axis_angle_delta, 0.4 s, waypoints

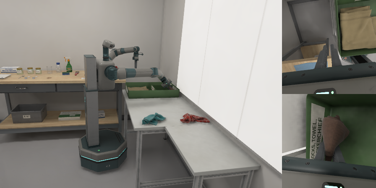R 889 -48 819, 63 -13 -76, -75 15 -64, 19. L 525 343 1048, 0 0 -100, -18 -98 0, 13. Base. Camera -374 -2059 1536, 36 88 -31, 93 -37 4

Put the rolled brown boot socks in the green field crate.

right position: -0.4 0.1 -0.4; rotation: 0.44 -0.78 -0.45 0.1; gripper: 1.8
left position: 0.0 0.0 0.0; rotation: -0.80 0.60 -0.02 0.1
base: 0.0 0.0 0.0
